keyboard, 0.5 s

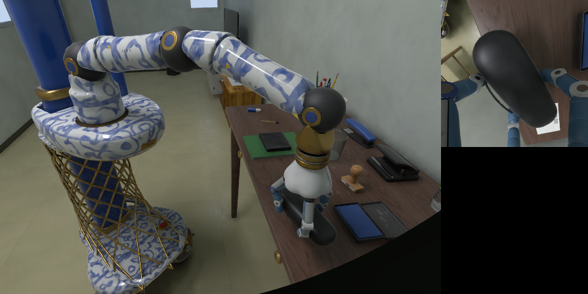R 169 421 365, 2 100 -2, 80 -3 -61, 73, tips 0 -46 146, 43 23 146, -34 18 145. Camera 501, -1 55 84, 100 1 0

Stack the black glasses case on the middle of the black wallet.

> d2 r6 w58 e2 x15 thumb 0 -1 1 middle 1 1 0
